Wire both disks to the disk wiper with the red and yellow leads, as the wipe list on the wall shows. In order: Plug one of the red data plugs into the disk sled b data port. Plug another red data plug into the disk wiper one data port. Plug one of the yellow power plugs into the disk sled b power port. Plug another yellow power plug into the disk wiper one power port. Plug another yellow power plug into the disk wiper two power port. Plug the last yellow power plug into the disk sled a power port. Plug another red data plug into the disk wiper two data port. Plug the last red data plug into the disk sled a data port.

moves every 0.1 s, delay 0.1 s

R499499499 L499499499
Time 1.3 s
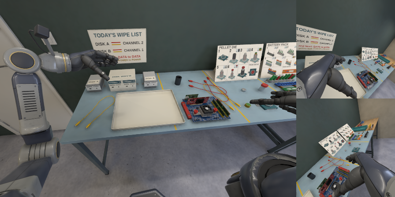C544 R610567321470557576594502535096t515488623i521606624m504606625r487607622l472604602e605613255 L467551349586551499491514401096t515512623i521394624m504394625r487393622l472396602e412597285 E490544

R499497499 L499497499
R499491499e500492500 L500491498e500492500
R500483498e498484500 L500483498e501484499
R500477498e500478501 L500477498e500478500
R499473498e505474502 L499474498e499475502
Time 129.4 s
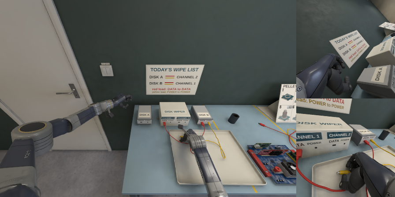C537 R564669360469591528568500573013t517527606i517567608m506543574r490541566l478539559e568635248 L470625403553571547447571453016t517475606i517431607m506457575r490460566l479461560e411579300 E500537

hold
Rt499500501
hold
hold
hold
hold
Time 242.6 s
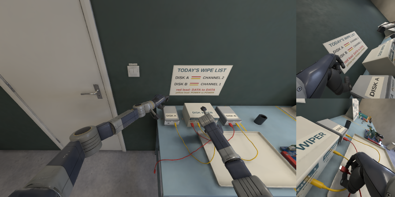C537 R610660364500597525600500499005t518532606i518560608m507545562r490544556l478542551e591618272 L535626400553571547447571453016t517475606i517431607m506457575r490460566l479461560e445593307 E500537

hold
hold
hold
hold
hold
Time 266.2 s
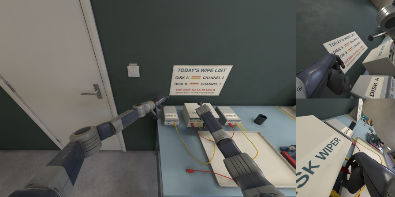C537 R611660374500599511600500501005t518532606i518560609m507545562r490544556l478542551e588608288 L535626400553571547447571453016t517475606i517431607m506457575r490460566l479461560e445593307 E500537

hold
hold
hold
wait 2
R499499501
R500498502500501500500
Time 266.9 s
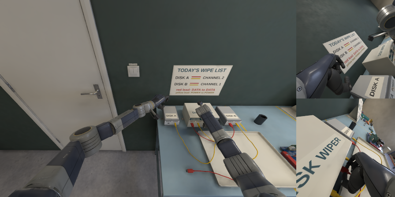C537 R611660374500599511600500502005t518532606i518560608m507545562r490544556l478542551e588609287 L535626400553571547447571453016t517475606i517431607m506457575r490460566l479461560e445593307 E500537

R500498502
R499499501
R499498501
R499498501
hold
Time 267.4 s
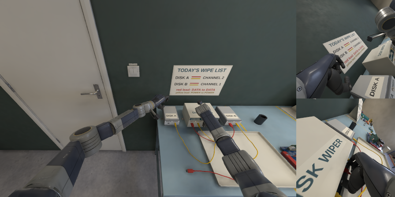C537 R612660375500599511600500501005t518532606i518560608m507545562r490544556l478542551e587607289 L535626400553571547447571453016t517475606i517431607m506457575r490460566l479461560e445593306 E500537

R499499500
hold
hold
R499499501499501500500t501509495i503488493
R498498502498502499500t501511494i503486492
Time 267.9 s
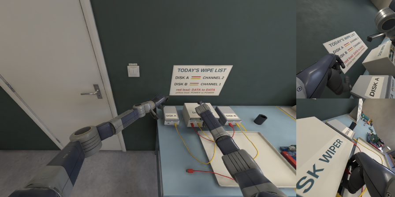C537 R612660376500599511600500500005t517532606i518560608m507545562r490544556l478542551e587607290 L535626400553571547447571453016t517475606i517431607m506457575r490460566l479461560e445593307 E500537

R498498503498502498500
R498498504t501514492i501484490
R497498504500501499500t503516491i501482488
R497498502t504518489i502480486
R498498501500500500500t505521487i504478483
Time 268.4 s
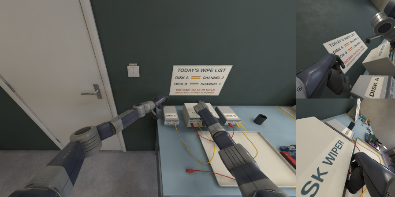C537 R611660377502600509600498497005t516533606i518560609m507545562r490544556l478542551e584604294 L535626400553571547447571453016t517475606i517431607m506457575r490460566l479461560e445593307 E500537

Rt505523484i506476481
R499499500
hold
R499499502501499500500
R499499504502499500500
R499499504
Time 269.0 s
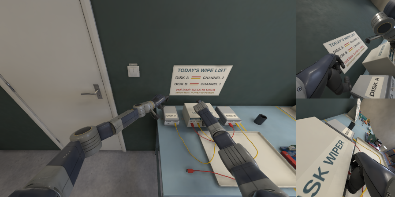C537 R611660377502600509600499497005t517533607i518560609m507545562r490544556l478542551e584604294 L535626400553571547447571453016t517475606i517431607m506457575r490460566l479461560e445593307 E500537

hold
L499500500
hold
hold
R499498504
R499498505499499500500
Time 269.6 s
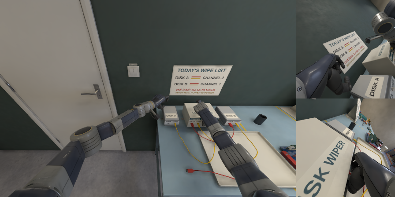C537 R611660378502599510600499497005t516533607i518560609m507545562r490544556l478542551e584604294 L535626401553571547447571453016t517475606i517431607m506457575r490460566l479461560e445593307 E500537

R499498505
hold
hold
R499498505
R499498506501500501500
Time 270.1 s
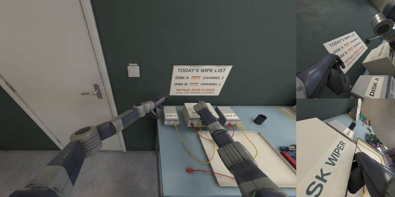C537 R612660379501600509600499498005t516533607i518560609m507545562r490544556l478542551e584602296 L535626401553571547447571453016t517475606i517431607m506457575r490460566l479461560e445593307 E500537

hold
hold
hold
R499499504t503513493i503486492 L485497500
R499498503t501500500i500499500 L470494500
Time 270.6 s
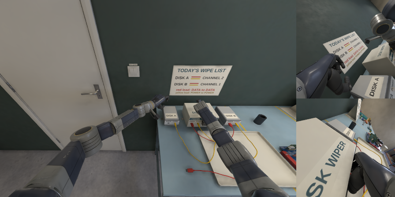C537 R612660379501600509600500497005t516533607i518560609m507545562r490544556l478542551e583602297 L535626401553571547447571453016t517475606i517431607m506457575r490460566l479461560e445593308 E500537

R499498501t500498500i499501500 L463493501
Rt501497500i499503500 L465493500
R499498498t500495501i499504499 L465492499
R499495495t500492500i499508499m500499503r500499502l500499501 L465491498
R499488493t501492500m500498507r500497504l500499503 L465493498
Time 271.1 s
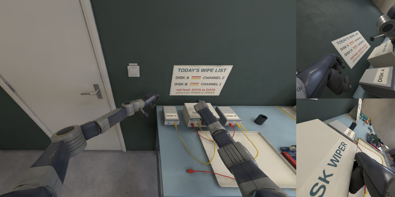C537 R611660379500599510600500498009t516530607i518563609m507545562r490544556l478542551e584603294 L517622400553571547447571453016t517475606i517431607m506457575r490460566l479461560e429590304 E500537

R500480491t501496499i500504499m500499509r500498507 L465495499
R500468487t501501499i500500499m500499507r500500504l501498506 L465497499
R498460481500498500500m500500505r500500502l500500503e518503487 L465499499
R493466475501492501500r500500502l500500503 L465501499
R487478470502486502500l500500502 L466502499
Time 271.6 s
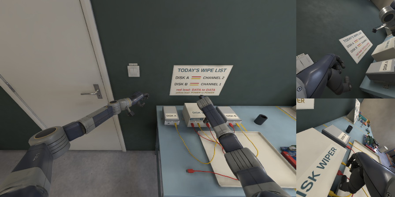C537 R611646373501599510600500499016t517524606i517569607m507543572r490542562l478539557e590605289 L498620400553571547447571453016t517475606i517431607m506457575r490460566l479461560e417588300 E500537

R484487470502483502500r500500502l501500502 L466504499
R483493473502482502500r500500502 L465506500
R483497475502482502500l501500501 L465507500
R484499476502483502500 L466507500
R484500476503483502500r500499501l500499501e500515469 L466507500
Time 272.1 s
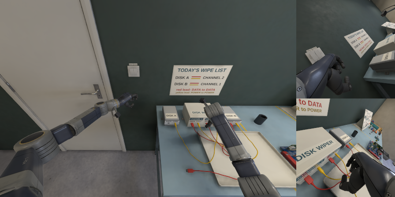C537 R603639359494599514596502530016t517525606i517569607m507543574r490541565l479540559e595617271 L479623401553571547447571453016t517475606i517431607m506457575r490460566l479461560e410588297 E500537

R484500475503483503500 L469506499
R484499475502483503500r500499501 L481503498
R484499476502482502500 L494501499
R485500476503482502500 L500500499
R485500476503483502500
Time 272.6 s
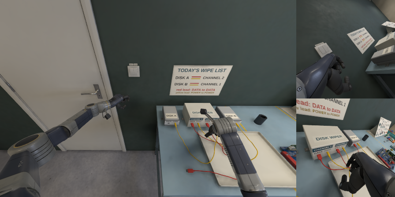C537 R593639345484598515578503562016t517525606i517569607m507543574r490540566l478539560e591627250 L466626402553571547447571453016t517475606i517431607m506457575r490460566l479461560e409589295 E500537

R484499476502483502500
R484499476502483502500e483510475
R484500476502483503500
R485501475502483503500
R484503475503482502500
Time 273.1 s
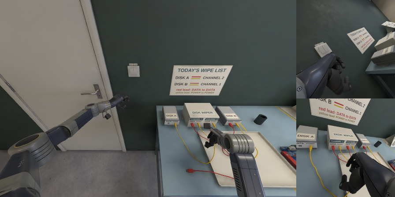C537 R585639333476596514557503582016t517525606i517569607m507543574r490540566l478539560e582632238 L467626401553571547447571453016t517475606i517431607m506457575r490460566l479461560e409589295 E500537

R484506476502482502500e450510491
R483510476502482502500e441507500
R483515475502482502500e440503503
R483522474501483502500e446498502
R482529473500483503500e455494500
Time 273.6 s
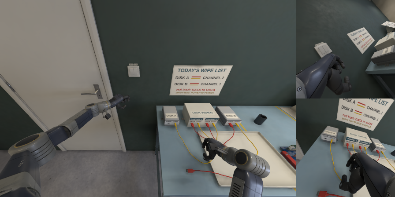C537 R575643320468594509527500596016t517525606i517569607m507543574r490540566l478539560e552637235 L467626402553571547447571453016t517475606i517431607m506457575r490460566l479461560e409589295 E500537

R483529475500484503500
R487524479500487502500
R493514488500492501500
hold
hold
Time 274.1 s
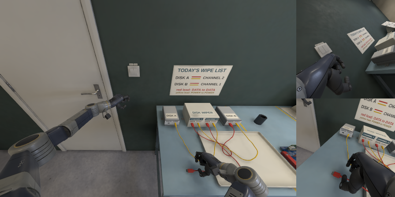C537 R567656309462593501502499600016t517525606i517569607m507543574r490540566l478539560e534633235 L467626402553571547447571453016t517475606i517431607m506457575r490460566l479461560e409589295 E500537

hold
hold
hold
R502500499
R503501499 L502498498
hold
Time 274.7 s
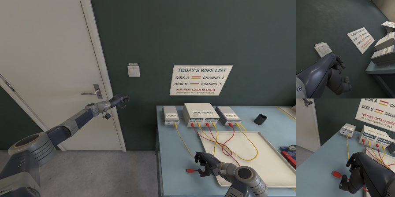C537 R568656309462593501502500600016t517525606i517569607m507543574r490540566l478539560e535634235 L467626401553571547447571453016t517475606i517431607m506457575r490460566l479461560e409589295 E500537

hold
L500499499
hold
R498505498
R494514497500501500500
R490520497500502500500
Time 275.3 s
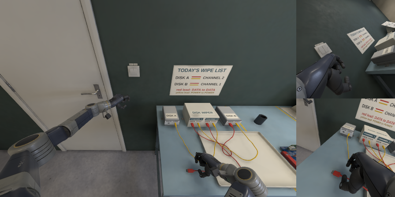C537 R566659308462593501502500600016t517525606i517569607m507543574r490540566l478539560e531633235 L467626401553571547447571453016t517475606i517431607m506457575r490460566l479461560e408588295 E500537

R490522498500502499500
R492519498
R493515498
R496511499e492496501
R497509499
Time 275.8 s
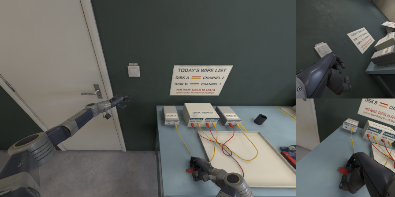C537 R562669308463593502504500600016t517525606i517569607m507543574r490540566l478539560e524630233 L467626401553571547447571453016t517475606i517431607m506457575r490460566l479461560e409589295 E500537

R498506499
hold
Rt500500501
hold
Ri500500501
Rt501504501i501496501
R500502499
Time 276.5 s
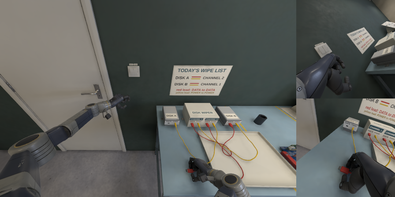C537 R562670308463593502504500600015t517526606i517569608m507543574r490540566l478539560e523629234 L467626402553571547447571453016t517475606i517431607m506457575r490460566l479461560e409589295 E500537

Ri500495500
Rt500503500i500495500
Ri500495500
Ri501495500
Rt499503500i500495500
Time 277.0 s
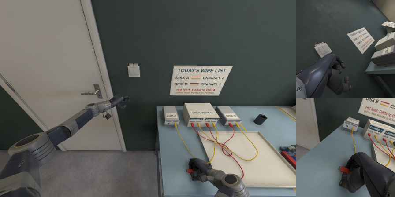C537 R562670308463593502504500600007t518530606i518561608m507543574r490540566l478539560e523629234 L467626402553571547447571453016t517475606i517431607m506457575r490460566l479461560e409589295 E500537

R500502499t499500500i500499500
Rt500506498i501494497m500500498r500500498l501501498
Rt501510496i502491495m500500497r500500497l501500497
Rt501512495i502489494m500500497
Rm500500497r500500497l501500497
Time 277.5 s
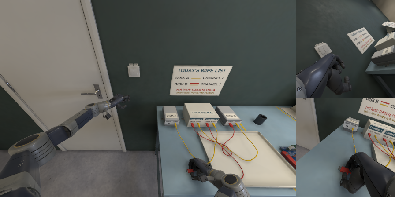C537 R562671308463593502504500600004t518532606i518559607m507543571r490540564l479539558e523629234 L467626402553571547447571453016t517475606i517431607m506457575r490460566l479461560e409589295 E500537

Rm500500497r500500497
Rm500500497l501500498
Rm500500497r500500497l500500498
Rt501512494i503487493m500500497l500500498e504502496
Rm500500497r500501497l500500498e510504489
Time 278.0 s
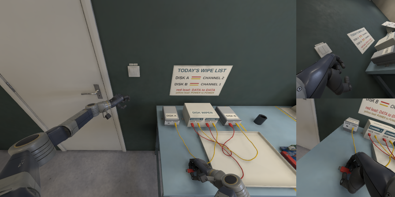C537 R562670308463593502504500600004t518532606i518560607m507543567r490540560l479539554e523629234 L467626402553571547447571453016t517475606i517431607m506457575r490460566l479461560e409589295 E500537

R500502499m500500497l500501498e514505484
Rm500501498e515504484
Re515504486
Rt500512494i497486492m500502499r499501499l500501499e514503487
Re514502488
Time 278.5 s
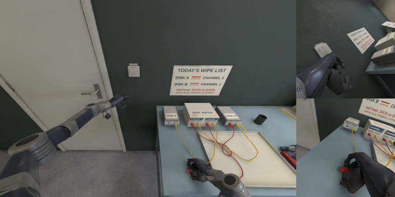C537 R562670308463593502504500600004t519533606i523560608m507544563r490541557l479540552e529631227 L467626402553571547447571453016t517475606i517431607m506457575r490460566l479461560e409588295 E500537

Re514502489
Rt501513494r500501499l500501499e514502490
Re514502490
Re513501491
Re513501492
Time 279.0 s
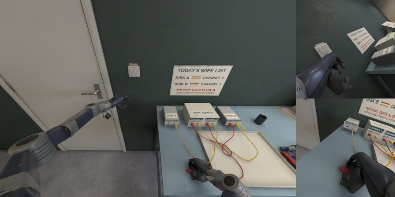C537 R561670308463593502504499600005t518533606i518560608m507545563r490542556l478542551e536632220 L467626402553571547447571453016t517475606i517431607m506457575r490460566l479461560e409589295 E500537

Re514501492
Re514501492
Re513500493
Re513500493
Re514500493
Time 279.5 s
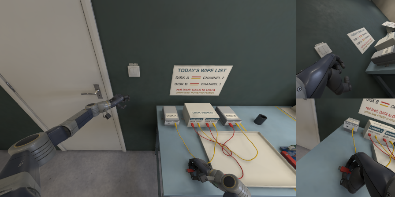C537 R561670308463593502504499600005t518533606i518560608m507545563r490542556l478542551e543632216 L467626402553571547447571453016t517475606i517431607m506457575r490460566l479461560e409589295 E500537

Re515500493
Re515499493
R501499499499501501500e514499494
R500482501499503501500e509500499
R499463505500505500500t500511495i502488494r500501500
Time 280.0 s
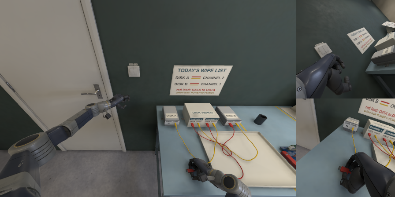C537 R561667308463593502506500600005t518533606i518560608m507545563r490542556l478542551e551631211 L467626402553571547447571453016t517475606i517431607m506457575r490460566l479461560e409589295 E500537

R496463511500510500500t500507497i501491496
R493474516500515500500t500506497i501492496
R492482519500517500500t501507496i502491495
R492485519500517500500t501509495i502489494
R493487519500518500500t501505497i502493496
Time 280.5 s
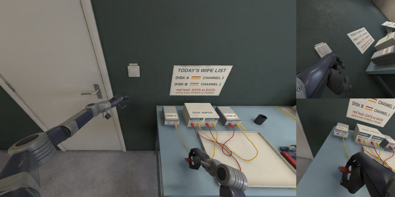C537 R558654317465593510529501596005t518533606i518560608m507545563r490543556l478542551e552633214 L467626402553571547447571453016t517475606i517431607m506457575r490460566l479461560e409589295 E500537

R492488518500518500500
R492490518500518500500
R493491518501518500500t500506497i501492496
R493493518500518500500t500505498
R492494519500517501500
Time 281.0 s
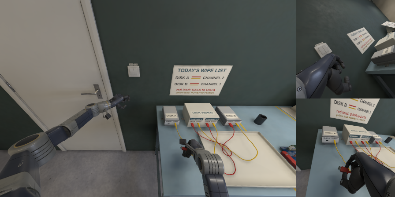C537 R554648328470593522559500581005t518533606i519560608m507545563r490543556l478542551e555635223 L467626401553571547447571453016t517475606i517431607m506457575r490460566l479461560e409589295 E500537

R492496519500517501500t500506497
R492498519500518500500
R492500518500518500500
R492502518500518500500
R493504519500518500500
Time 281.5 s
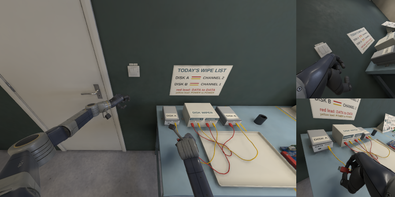C537 R550647339478593530583501556005t518533606i518560608m507545563r490543556l478542551e557637239 L467626401553571547447571453016t517475606i517431607m506457575r490460566l479461560e409589295 E500537

R492505519500517500500
R492506519500517500500
R492508519500518500500
R492508519501518500500
R492509520501517500500
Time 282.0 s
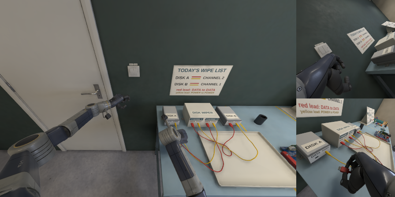C537 R546651350490593535597500525005t518533606i518560608m507545563r490543556l478542551e554635256 L467626401553571547447571453016t517475606i517431607m506457575r490460566l479461560e409589295 E500537

R492511522500517500500
R493513525500516500500
R496516524500511501500t501506497
R499518519t501507496i501491495
R501511510500501500500t502509496i502489495
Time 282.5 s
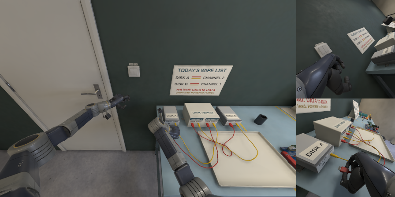C537 R543659363500593537600501499005t518533606i518560608m507545563r490543556l478542551e547628273 L467626401553571547447571453016t517475606i517431607m506457575r490460566l479461560e409588294 E500537

R501503502t501510495i502488494
Rt501509496i502489495
Rt501505497i501493496
hold
R500499504502499500500t501508496i502491495
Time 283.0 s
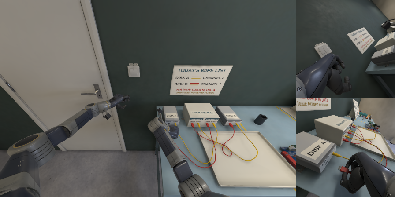C537 R542661365500593537600500499005t519533606i518559608m507545563r490543556l478542551e546626275 L467626401553571547447571453016t517475606i517431607m506457575r490460566l479461560e408589295 E500537

R499499513504498498500t500509496i502490495
R499498519504498497500
R500498520503498498500i502490494
R500499515502499499500
R501499506
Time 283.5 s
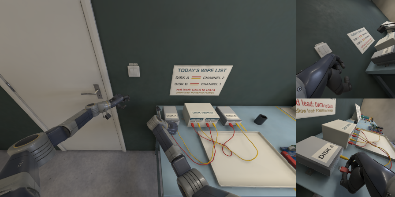C537 R542661374502591542600497502005t518533606i519560608m507545563r490543556l478542551e545623280 L467626401553571547447571453016t517475606i517431607m506457575r490460566l479461560e409589294 E500537

hold
hold
hold
R500500501499504500500
R500500502498507500500
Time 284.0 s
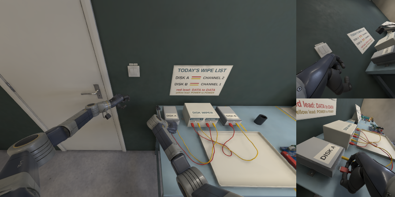C537 R542661375503591542600497501005t518533606i519560608m507545563r490543556l478542551e545623281 L467626401553571547447571453016t517475606i517431607m506457575r490460566l479461560e408589295 E500537

R500499502498505500500
R501499502
R501499501
R501499501
hold
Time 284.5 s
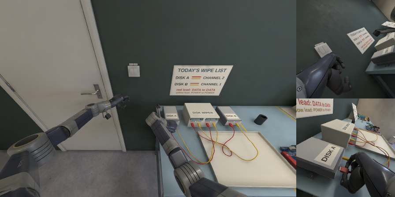C537 R542661376505592540600496495005t518533606i519560608m507545563r490543556l478542551e542619285 L467626401553571547447571453016t517475606i517431607m506457575r490460566l479461560e409589294 E500537

hold
Rt502509496
Ri501489494
Rt502513493i502486491
R501499501500501500500t503519490i504481488
R501499502499502500500t503517491i504483489
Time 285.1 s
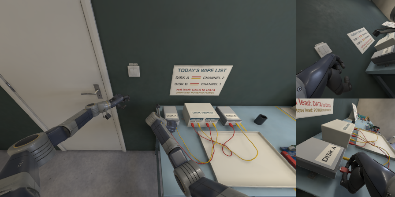C537 R542661377505592540600497495005t518533606i518559608m507545563r490543556l478542551e542619285 L467626401553571547447571453016t517475606i517431607m506457575r490460566l479461560e409589295 E500537

R500499504498502501500t504519489i504481487
R500499504498502501500t504521487i505479485
Rt505523486i506477484
Rt505524485i506476482
hold
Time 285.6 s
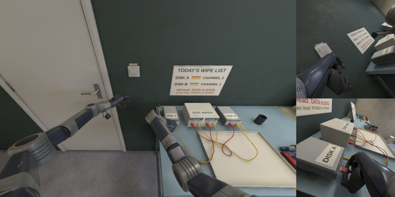C537 R542661378506593537600497492004t517533606i518559608m507545563r490543556l478542551e541616288 L467626401553571547447571453016t517475606i517431607m506457575r490460566l479461560e409589295 E500537

hold
R501498504
R501498506500500501500
hold
R501498506501500501500
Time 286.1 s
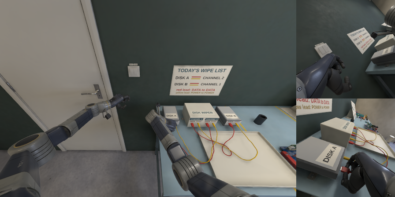C537 R542661378505593537600498492003t516534606i518559608m507545563r490543556l478542551e541616289 L467626402553571547447571453016t517475606i517431607m506457575r490460566l479461560e409589295 E500537

hold
hold
R500497507499500501500
R500497508498500502500
R500497507499500502500
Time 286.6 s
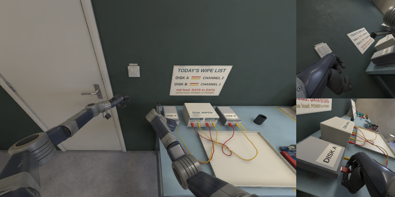C537 R542661379503594535600500491003t515534606i518559608m507545563r490543556l478542551e540615291 L467626402553571547447571453016t517475606i517431607m506457575r490460566l479461560e409589296 E500537

hold
hold
R500497508501500502500
R500497509501500503500
R501498508500500502500
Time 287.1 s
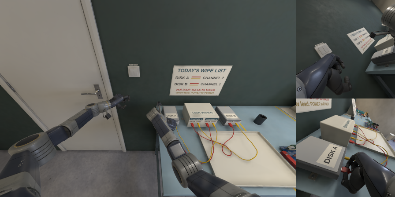C537 R542661380501594535599503490003t516534606i518559608m507545563r490543556l478542551e540614291 L467626402553571547447571453016t517475606i517431607m506457575r490460566l479461560e409589296 E500537

hold
hold
hold
R500498504t504518489i504481488 L496494492500495501500
R500498503t501507497i501493497 L490488483500490501500
R500498502t500499500i500500501 L487485479500488500500
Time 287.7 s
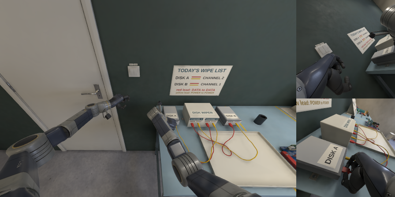C537 R541661380500594534599503490003t515534606i518559608m507545563r490543556l478542551e540614291 L466625400551571548448570451016t517475606i517431607m506457575r490460566l479461560e406589293 E500537

R500498501t500497500i500502500 L488485479499488500500
R501498499t501496500i500502499 L489485479499488500500
R501496497t501496500i500503499 L489485479500488501500
R501489495t501494500i499507499m500499505r500498503l500498504 L489485478500488501500
R501480492m500498507r500498506l500499503 L490486478499488500500
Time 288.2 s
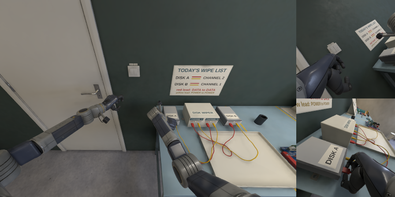C537 R542660379500594535599504490009t515530606i518563608m507545563r490543556l478542551e541614289 L458617389538572559461570440016t517475606i517431607m506457575r490460566l479461560e391587277 E500537

R501468487t501497500m500498507r500499505l501498506 L490488478499489500500
R503459483500498499500i500501500m500500506r500500503 L489490479500489501500
R507462484500492496500m500500505r500500502l500500503 L489491480500488501500
R510470487499487492500r500500502l500500502 L490492480499488500500
R512477490499486491500r500500502l500500502 L490494480499488500500
